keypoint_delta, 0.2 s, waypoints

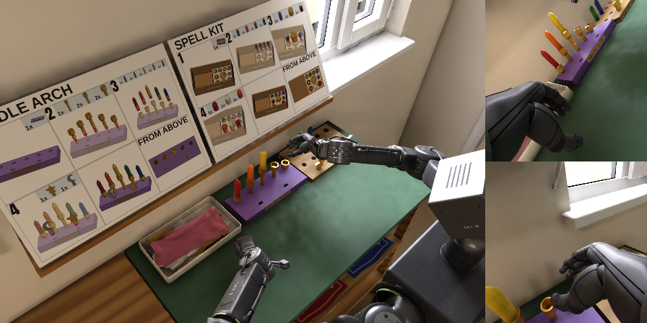R 158 921 945, -75 65 11, 15 0 99, 31, tips 13 17 104, 20 61 105, 5 61 106, -8 34 55, -18 33 50. L 19 1022 608, -4 99 16, 23 17 -96, 38, tips 13 -14 105, 18 -64 105, 3 -64 105, -10 -65 102, -23 -67 92. Base. Camera 1091, 0 72 70, 100 0 0

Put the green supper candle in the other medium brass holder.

R520507517505505524514505513t500500500i500499500m500500499r500500500l500500500 L500500500501501496499499504t500500500i500500500m500500500r500501500l500500500 B500500500
